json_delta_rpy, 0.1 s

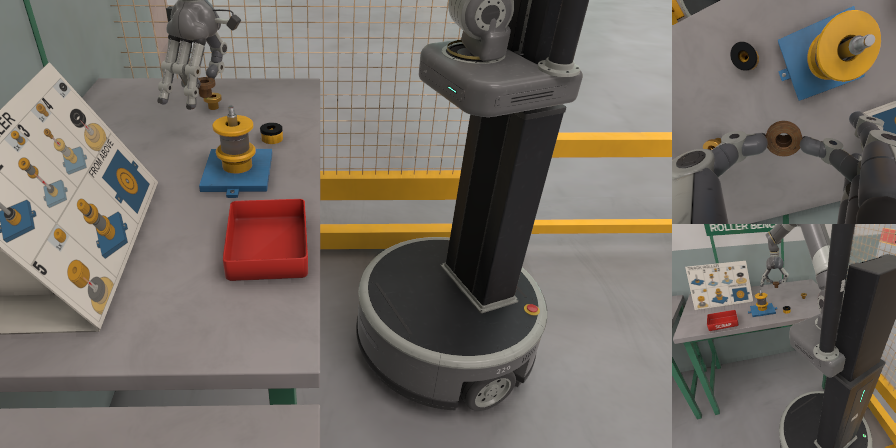R 680 -107 1020, 0 0 -100, 70 71 0, 39, tips 0 -32 158, 30 94 176, 0 30 160, -30 106 172. Camera 850 1088 1490, -31 -75 -59, -93 37 1

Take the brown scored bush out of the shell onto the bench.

{"arm": {"position": {"x": -8.3, "y": -14.2, "z": -15.6}, "rotation": {"roll": 0.3, "pitch": -0.1, "yaw": -4.6}, "grip": 0.16}}
